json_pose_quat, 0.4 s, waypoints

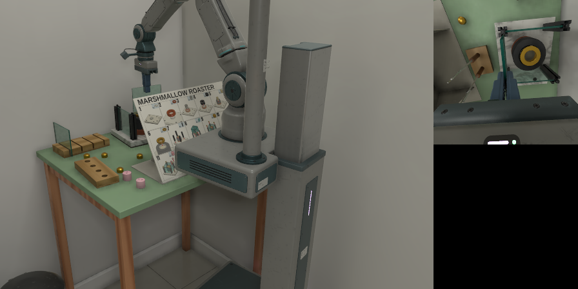R 563 -28 229, 1 1 -100, 97 -23 0, 3. Base. Camera -640 1029 617, 57 -73 -37, -78 -62 2
{"arm": {"position": [0.563, -0.028, 0.229], "rotation": [0.000, -0.786, -0.618, -0.004], "gripper": 0.003}, "base": [0.000, 0.000, 0.000]}

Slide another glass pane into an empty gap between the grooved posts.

{"arm": {"position": [0.564, -0.027, 0.177], "gripper": 0.000}}
